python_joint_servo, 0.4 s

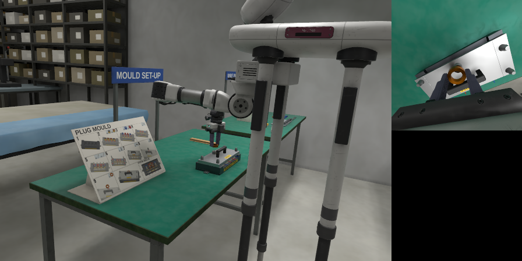R joints -17 95 100 134 93 80 78, 465 -255 115, 0 1 -100, -25 -97 -1, 40. Torso joints 682. Base. Camera -156 1115 523, 47 -86 -22, -87 -49 6
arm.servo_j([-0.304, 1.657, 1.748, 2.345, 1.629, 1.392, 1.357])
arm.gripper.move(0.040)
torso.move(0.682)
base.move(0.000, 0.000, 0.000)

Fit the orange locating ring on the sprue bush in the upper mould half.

arm.servo_j([-0.298, 1.642, 1.777, 2.341, 1.665, 1.375, 1.354])
arm.gripper.move(0.030)
